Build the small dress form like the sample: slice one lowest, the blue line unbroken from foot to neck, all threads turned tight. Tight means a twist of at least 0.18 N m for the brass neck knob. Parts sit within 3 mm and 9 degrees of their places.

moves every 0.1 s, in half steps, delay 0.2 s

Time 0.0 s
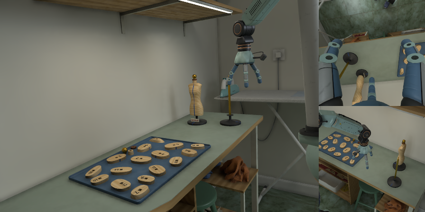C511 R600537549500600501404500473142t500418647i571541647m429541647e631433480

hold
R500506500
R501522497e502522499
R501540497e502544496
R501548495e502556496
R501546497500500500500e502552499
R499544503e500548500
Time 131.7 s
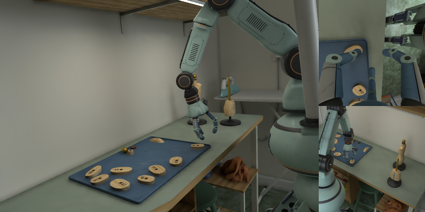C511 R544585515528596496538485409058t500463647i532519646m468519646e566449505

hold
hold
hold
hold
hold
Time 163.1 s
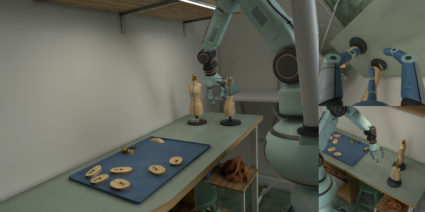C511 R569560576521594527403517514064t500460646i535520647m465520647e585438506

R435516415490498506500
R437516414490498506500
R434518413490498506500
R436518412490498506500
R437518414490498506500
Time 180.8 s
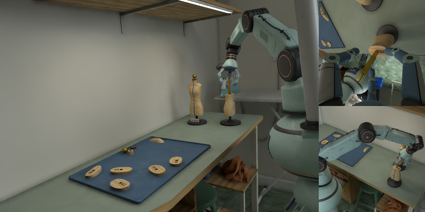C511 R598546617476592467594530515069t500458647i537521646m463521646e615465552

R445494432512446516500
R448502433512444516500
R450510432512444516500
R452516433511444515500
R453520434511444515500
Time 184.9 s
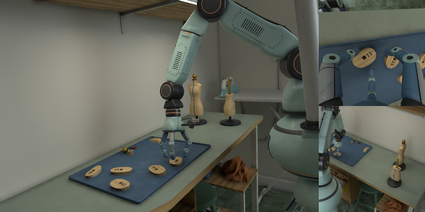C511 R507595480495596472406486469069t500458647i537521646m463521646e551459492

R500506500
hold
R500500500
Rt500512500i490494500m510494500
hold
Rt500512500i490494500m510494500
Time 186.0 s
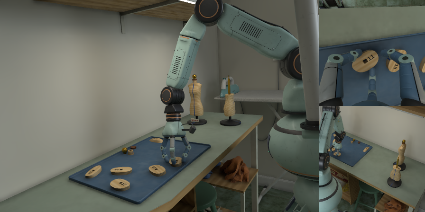C511 R507599479495596472406486469054t500465647i528516646m469520647e550461492

hold
hold
R500484500m506491498
R502464503500502500500
R514442517501508497500
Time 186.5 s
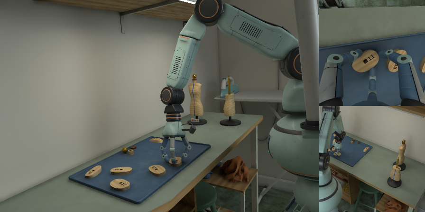C511 R507599479495596472406486469049t500466647i524513645m470520647e550461492

R531426535501516495500
R551430556504528491500
R562442573506538490500
R569450580506546487500
R570456582508550486500
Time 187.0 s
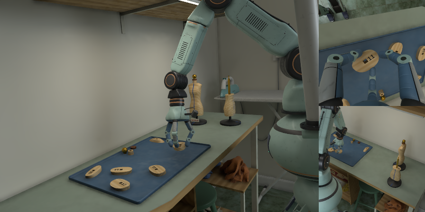C511 R513583487494596474402489482049t500466647i523513645m470520647e561449494

R571460584509552488500m505490498
R573462583509554488500
R570464582509554488500
R567466581510554490500
R566464580508556491500
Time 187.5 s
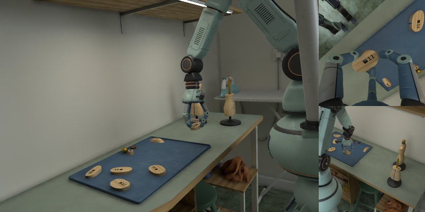C511 R532571510494598483404499528049t500466647i523513645m469519647e579437499

R565462578509556492500
R562462577509556492500
R562462577510558494500
R561460578511556496500
R560458576510556497500
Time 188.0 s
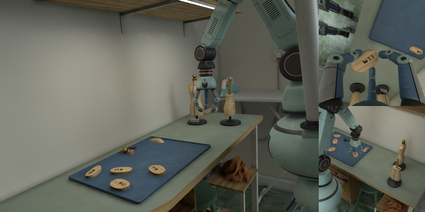C511 R550561532495600494431501573049t500466647i523513645m469519647e594430499

R560456576510556497500
R560456576511558499500
R558454577510556501500
R561452578510556501500
R561450578511556503500
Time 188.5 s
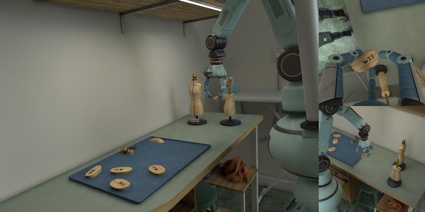C511 R567549553496600504478495597049t500466647i523513645m469519647e604427497

R562450577512556505500
R563450582512556505500
R562450584510554506500
R563452586508552507500
R561456587509550508500
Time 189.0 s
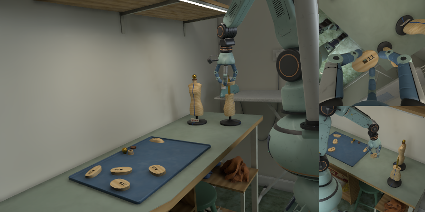C511 R582536572497599514526487596049t500466647i523513645m469519647e609426497

R557462592511548507500
R555468596509544508500
R546482593509538508500
R537492585508532507500
R522500563505522504500
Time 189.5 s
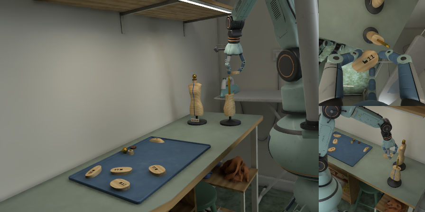C511 R600523600498597524572485568049t500466647i523513645m469519647e612428506

R510504538504514502500
R503502517
hold
hold
hold
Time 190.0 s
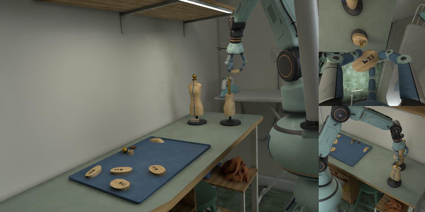C511 R606523615498596528584486552049t500466647i523513645m469519647e613433516

R475506509498502501500
R456510516t500506499i501501500m505492498
R462512515498502501500t500505499i502501500m504493498
R479512507
R494514501t500505499i502501501m504494499
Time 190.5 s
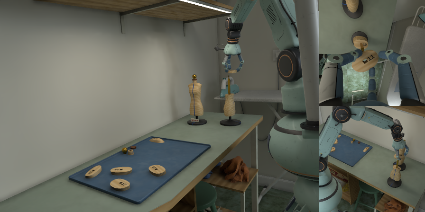C511 R602524617498596528585487552049t500466647i523513645m469519647e611434518

R500516500
R500522500m504495499
R500528500t500503499m503496499
R500524500t500501500m501498500
R500516500497500499500t500499500m499500500
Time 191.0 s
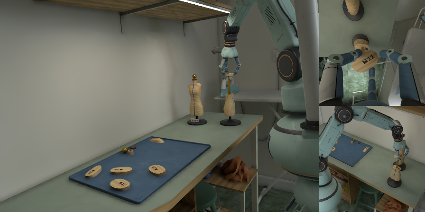C511 R599528618498596527585487551052t500465647i526515646m468519647e610436521

R499512503484500500500t500497500i502501500m497502500
R500508507469500499500t500495500i505503500m496502500
R500510512464498498500t500494499i508505500m495503499
R499512510464498498500t500496500i508505501m498501500
R500512507462500498500
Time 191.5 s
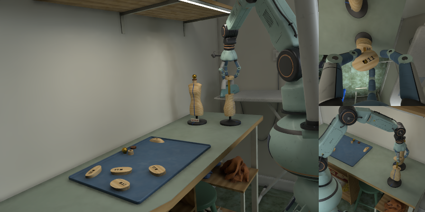C511 R599533618498598519585491552055t500463647i527515646m466520647e610440528

R500514507462500498500m501499500
R500518507465500499500
R500520507465500499500t500506500i495497500m505497500
R499522505462500498500t500511500i495497500m510494500
R499524505464500498500t500506500
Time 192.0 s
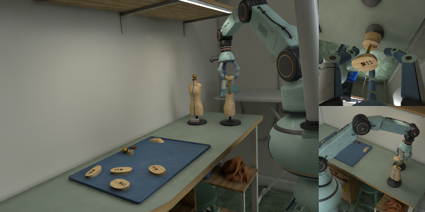C511 R599536619501598481584510553067t500458647i535520647m464521647e609459547

R499518503478500499500t500506500i495497500m505497500
R502510499493502500500t500502499i498499499m501499499
R504502495498516501500t500505499i496498499m503498499
R506502499500530500500t500501500i499500500m501499500
R509500500500536500500t500503499i496498499m504498499
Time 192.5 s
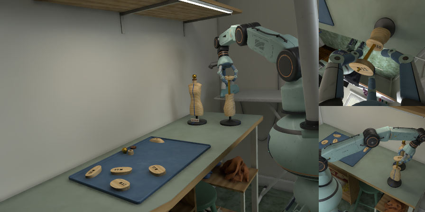C511 R598541620502591458585521549050t500467647i529517647m472516647e610481560

R509500500500538500500
R508500498500538500500t500499500i499499500m499500500
R509500495500538500500m498501501
R509498495500536500500t500498501
R507500496500536500500
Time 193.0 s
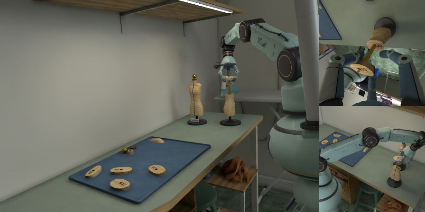C511 R600541619488591460596521519041t500471646i525515646m476514646e614476558

R507500496502538499500
R507502496502534499500
R504510495500522500500
R502524499
R500544500
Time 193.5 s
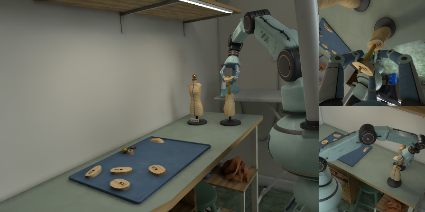C511 R602541618475591466597521485045t500469647i526515646m474515647e618468554

R500558500
R500564500
R500562500t500494500i506503500m494503500
R500546500t500492500i508505500m492504500
R500526500m493504500
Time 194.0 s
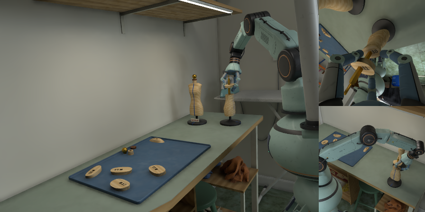C511 R602552618474591467596521482045t500469647i526515646m474515647e618471556

R500514500t500496500
R500506500
R500502500
hold
hold
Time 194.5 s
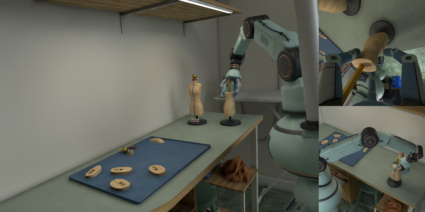C511 R602561618474591467596521482062t500461647i534520646m466520647e618474557

R507492508
R513484515
R523470528
R525458536501496502500t500494500i505503500m495503500
R498442513507480505500t500483500i515508500m485508500
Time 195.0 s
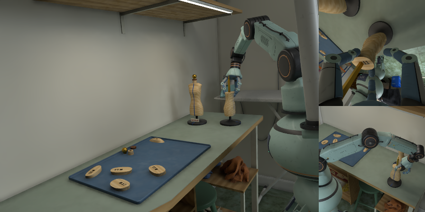C511 R604559620474591467596521482063t500461647i534520646m466520647e619475558

R464434481516462507500m486508500
R440446451518452508500
R431470436519448510500
R432486429519446510500
R436496428518446508500
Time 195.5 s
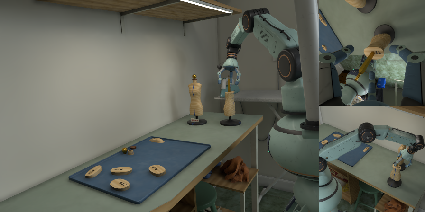C511 R597545617478593471595527513095t500444647i548527646m452527647e616467553

R440506428517446506500
R442512427517444506500
R445516428515444505500
R449520430514446504500
R449524430514446504500
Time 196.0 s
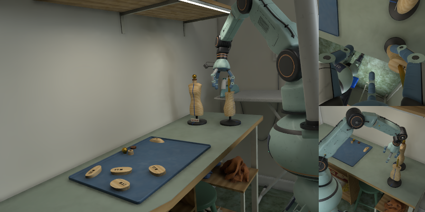C511 R581546597485596478573526564096t500444647i549528646m452528647e606448536

R450526429512444505500
R452528428511444503500
R452528428511444503500
R451528427510444501500
R451530427509444500500
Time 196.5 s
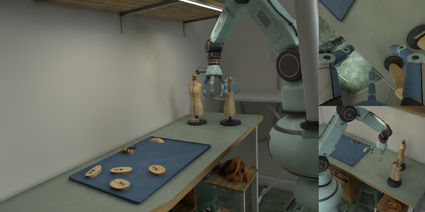C511 R568552579492598484533518593096t500444647i549528646m452528647e598440523

R451532427509444500500
R450530425507444500500
R451530422506442499500
R449532419505442497500
R446532418505444497500
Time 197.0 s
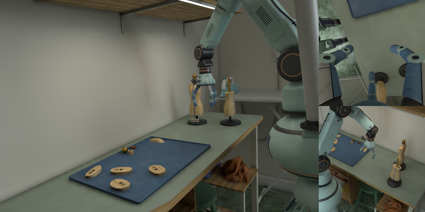C511 R554561557500600491475508596096t500444647i549528646m452528647e591437514

R445530416504444495500
R443530413504442495500
R443530408501444495500
R439526406500444493500
R437524405500444493500
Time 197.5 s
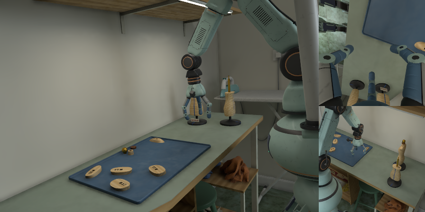C511 R539570533508600499428506569096t500444647i549528646m452528647e580439505

R435522401500446493500
R436520400499450494500
R436518400498452492500
R433514402498454492500
R432512401498456492500
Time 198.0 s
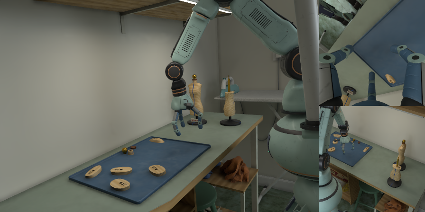C511 R522576506514599505404513525096t500444647i549528646m452528647e566445494

R432510401496458493500
R431508403495462491500
R431508403495466491500
R428508403496468493500
R427508404497468495500
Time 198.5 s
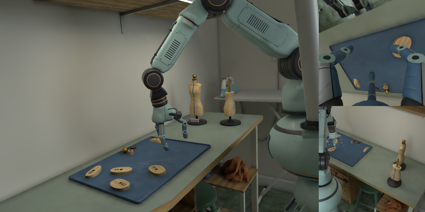C511 R503579479520597510404522485096t500444647i549528646m452528647e552455478

R424508407497472495500
R424510412496474493500
R425514421497476495500
R428518435498482497500
R446518457496488498500
